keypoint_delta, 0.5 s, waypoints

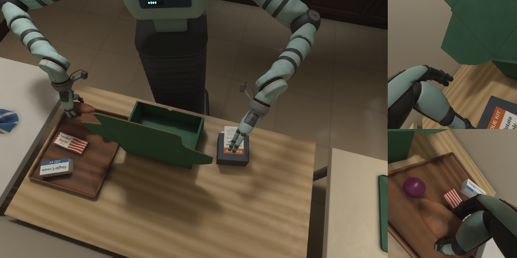R -475 788 432, 3 98 21, -17 21 -96, 39, tips 13 13 105, 18 64 105, 3 65 105. L 136 709 265, -13 97 -22, 49 26 83, 81, tips 13 10 103, 20 -89 104, 5 -89 105. Base. Camera 903, -2 92 39, 100 2 0

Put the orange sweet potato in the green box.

R683463458491517442491494468t501514498i500490498m500495499 L500500500t500500500i500500500m500500500
